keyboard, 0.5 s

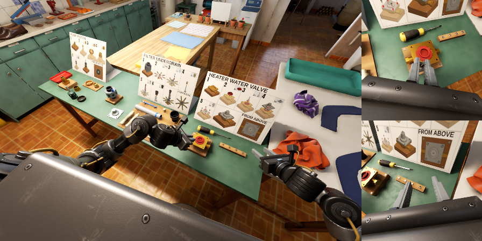R 360 573 272, -10 57 81, 99 0 13, 46. L 54 587 348, 60 71 37, 53 0 -85, 11. Base. Camera 703, 0 79 62, 100 0 0

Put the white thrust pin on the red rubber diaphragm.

L> d9 f1 s1 e1 x3
